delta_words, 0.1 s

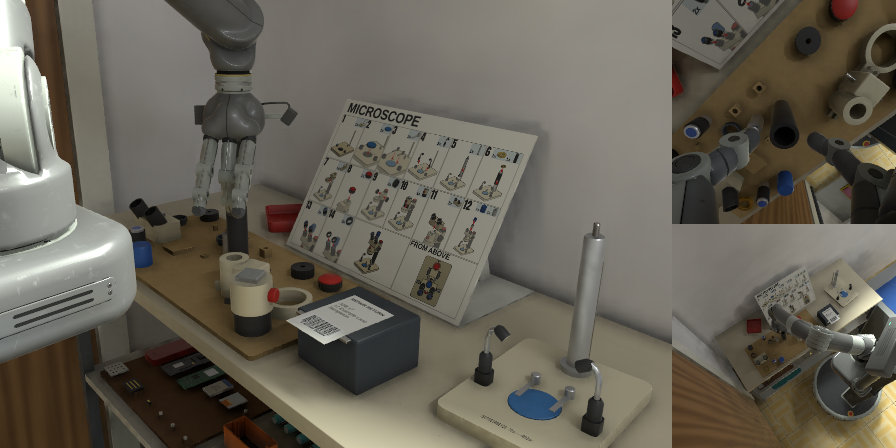R -165 342 1093, -1 100 -5, -8 -5 -100, 53, tips 0 -39 176, 30 125 157, 0 37 178, -30 124 157. Base. Camera 473, 0 34 94, 100 -1 0

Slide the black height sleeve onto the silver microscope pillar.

R right 1 down 22 away 1 tipaway 0 open 1t500500500i500500500m500500500r500500501
